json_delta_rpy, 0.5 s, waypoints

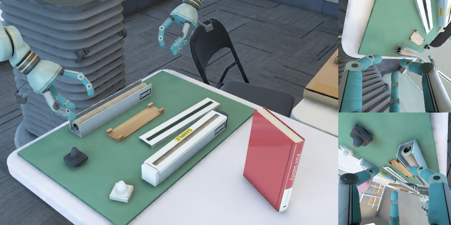R 451 -389 114, 60 35 -72, -41 91 10, 76, tips 0 -46 146, 40 23 147, -40 23 147. L 479 28 133, -6 -67 -74, 83 -45 34, 43, tips 0 22 147, 35 -20 146, -22 -12 147. Camera 1153 -1029 727, -44 69 -57, 83 55 2

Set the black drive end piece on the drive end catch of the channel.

{"right": {"position": {"x": 10.2, "y": -17.2, "z": 4.7}, "rotation": {"roll": -3.6, "pitch": -18.6, "yaw": 8.4}, "thumb": {"thumb_x": 0.0, "thumb_y": 0.0, "thumb_z": -0.1}, "index": {"index_x": 0.3, "index_y": 0.0, "index_z": 0.0}, "middle": {"middle_x": -0.3, "middle_y": 0.0, "middle_z": 0.0}}, "left": {"position": {"x": 0.0, "y": 3.9, "z": 1.1}, "rotation": {"roll": -0.4, "pitch": 0.2, "yaw": 0.0}, "grip": 0.22, "thumb": {"thumb_x": 0.0, "thumb_y": -9.7, "thumb_z": 0.0}, "index": {"index_x": 0.2, "index_y": -0.2, "index_z": 0.0}, "middle": {"middle_x": 7.4, "middle_y": 4.1, "middle_z": 0.0}}}
